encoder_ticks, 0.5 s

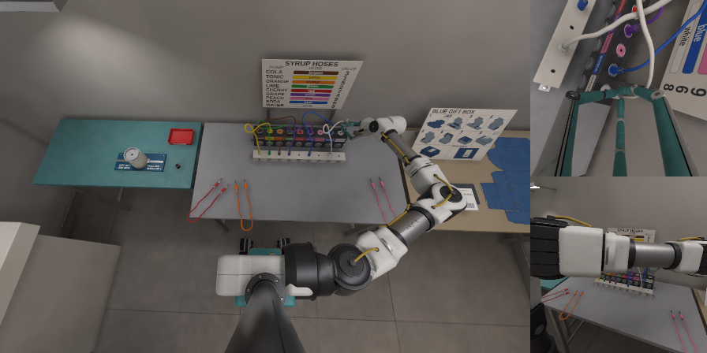R joints 75 64 -90 82 102 -40 12, 712 -423 171, 50 36 -78, 86 -15 48, 7, tips 0 -8 198, 8 -2 198, -9 11 200. Torso joints 522. Base. Head 0 68. Camera 32 -12 1171, 37 1 -93, 0 -100 -1
2903,2779,1026,2977,3208,1591,2182,7,0,-8,198,8,-2,198,-9,11,200,522,0,0,2048,2049,2821

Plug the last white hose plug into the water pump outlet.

2891,2772,1028,2963,3214,1599,2170,0,0,2,194,-9,-6,191,7,-4,192,521,0,0,2048,2049,2821
